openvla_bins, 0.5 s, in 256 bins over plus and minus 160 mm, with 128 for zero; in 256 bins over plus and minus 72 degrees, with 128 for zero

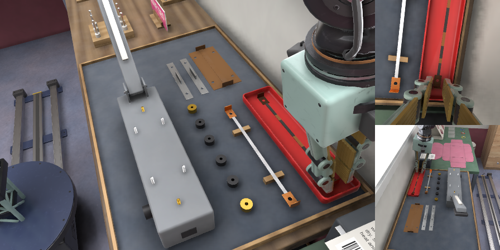R 234 77 480, 28 61 74, 90 -44 2, 23. Camera 1245, -11 -68 -72

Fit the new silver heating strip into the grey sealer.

118 102 107 128 127 129 26
